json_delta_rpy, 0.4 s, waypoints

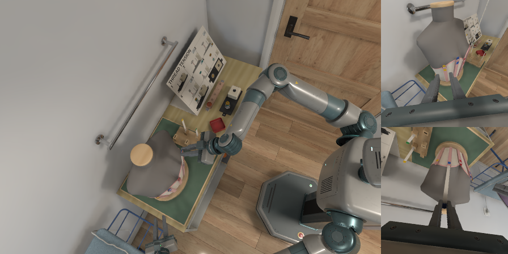R 750 117 534, 75 18 -64, -21 98 2, 14. L 780 429 367, 48 -64 -60, -78 -63 4, 30. Base. Camera 491 353 1571, 24 -32 -92, -93 -35 -13

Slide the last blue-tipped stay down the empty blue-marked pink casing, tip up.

{"right": {"position": {"x": 17.4, "y": 7.9, "z": -151.9}, "rotation": {"roll": 0.0, "pitch": 0.0, "yaw": 0.1}, "grip": 0.00}, "left": {"position": {"x": 0.2, "y": -0.2, "z": -0.1}}, "base": {"forward": 0.0, "left": 0.1, "turn_left": 0.0}}
